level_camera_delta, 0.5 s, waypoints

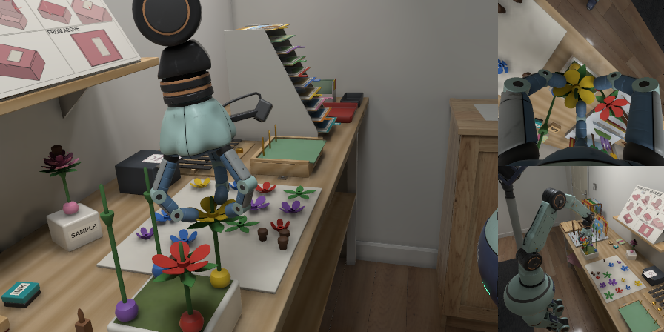R -61 260 520, 12 99 -4, -15 -2 -99, 44, tips 0 -32 135, 24 14 132, -26 15 133. Base. Camera 1236, -3 36 93, 100 7 0

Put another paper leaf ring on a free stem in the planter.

R500470505500500500486t500511498i496497500m506496500
